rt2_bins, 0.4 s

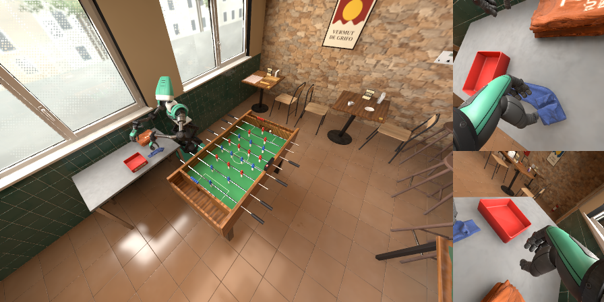R 613 -27 164, 15 8 -99, 85 49 17, 26, tips 15 26 124, 21 67 125, 4 68 125, -12 68 121, -28 70 109. L 474 168 77, -22 16 -96, -79 56 27, 43, tips 15 -18 124, 21 -75 125, 4 -76 125, -13 -76 122, -28 -78 109. Base. Camera 635 1816 1436, -41 -53 -74, -74 67 -6

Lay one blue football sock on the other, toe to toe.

0 128 128 128 128 128 128 185 128 128 128 128 128 128 128 128 128 128 128 128 128 128 128 153 129 130 115 114 178 140 128 128 128 128 128 128 128 128 128 128 128 128 128 128 128 128 128 128
